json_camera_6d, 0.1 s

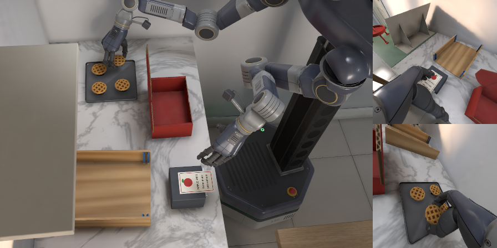R -266 -251 1634, -1 57 82, -62 64 -46, 49, tips 15 16 124, 23 80 125, 6 80 125, -10 40 61, -21 40 55. L 74 56 1285, -39 10 91, 48 -83 29, 96, tips 15 12 123, 21 -106 124, 4 -106 125, -13 -107 122, -28 -104 102. Base. Camera 1321, 6 -54 -84
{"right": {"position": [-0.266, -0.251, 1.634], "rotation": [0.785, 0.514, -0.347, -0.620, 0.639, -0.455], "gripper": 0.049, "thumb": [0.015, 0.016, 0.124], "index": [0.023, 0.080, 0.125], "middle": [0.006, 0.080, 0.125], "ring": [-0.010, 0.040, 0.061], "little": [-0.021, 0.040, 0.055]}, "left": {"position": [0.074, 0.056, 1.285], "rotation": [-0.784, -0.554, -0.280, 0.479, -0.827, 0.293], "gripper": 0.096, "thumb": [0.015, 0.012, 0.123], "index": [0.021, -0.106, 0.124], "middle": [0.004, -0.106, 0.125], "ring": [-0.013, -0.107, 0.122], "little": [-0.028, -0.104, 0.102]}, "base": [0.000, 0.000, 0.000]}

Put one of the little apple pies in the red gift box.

{"right": {"position": [-0.266, -0.255, 1.626], "rotation": [0.786, 0.511, -0.348, -0.619, 0.641, -0.455], "gripper": 0.034, "thumb": [0.016, 0.021, 0.124], "index": [0.023, 0.077, 0.125], "middle": [0.006, 0.077, 0.125], "ring": [-0.010, 0.041, 0.060], "little": [-0.021, 0.041, 0.054]}, "left": {"position": [0.074, 0.056, 1.285], "rotation": [-0.784, -0.554, -0.281, 0.480, -0.827, 0.293], "gripper": 0.096, "thumb": [0.015, 0.012, 0.123], "index": [0.021, -0.106, 0.124], "middle": [0.004, -0.106, 0.125], "ring": [-0.013, -0.107, 0.122], "little": [-0.028, -0.104, 0.102]}, "base": [0.000, 0.000, 0.000]}
